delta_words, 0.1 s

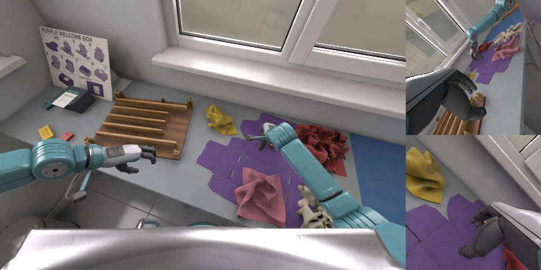R 257 604 372, 0 100 0, 34 0 94, 60, tips 15 9 125, 21 85 125, 4 84 125. L -191 490 211, 18 98 10, -85 21 -49, 45, tips 15 -17 124, 21 -77 125, 5 -77 125. Base. Head 0 56. Camera 1426, 0 83 56, 100 0 0

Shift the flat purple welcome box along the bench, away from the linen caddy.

R right 0 tipaway 0 close 1t516507501i501510499m500504501 L right 0t500500500i500499501 B500500500
